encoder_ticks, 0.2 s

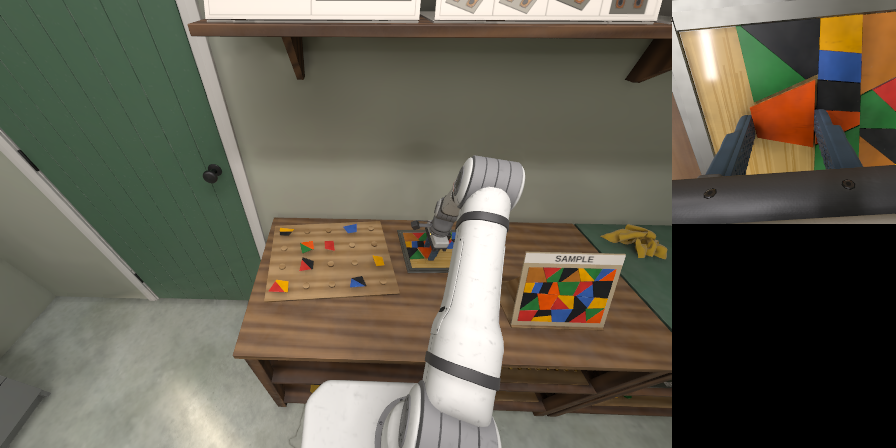R joints 18 57 85 2 35 -112, 655 -187 801, 5 0 -100, 100 4 5, 51. Torso joints 533. Base. Camera 6 153 1568, 72 2 -70, 3 -100 0
2252,2691,3020,2071,2449,774,51,533,0,0,2048

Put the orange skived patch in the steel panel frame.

2251,2695,3018,2072,2447,773,47,533,0,0,2048
